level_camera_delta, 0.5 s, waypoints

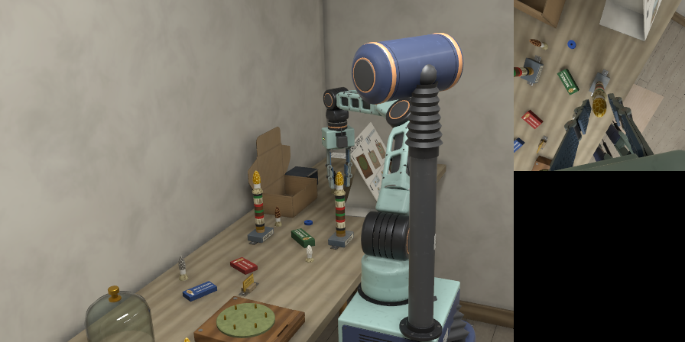R 229 667 1866, 0 100 0, 98 0 19, 41. Base. Camera 891, -2 31 95, 100 7 0

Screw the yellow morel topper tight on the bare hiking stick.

R501500501500500500477 B500500500
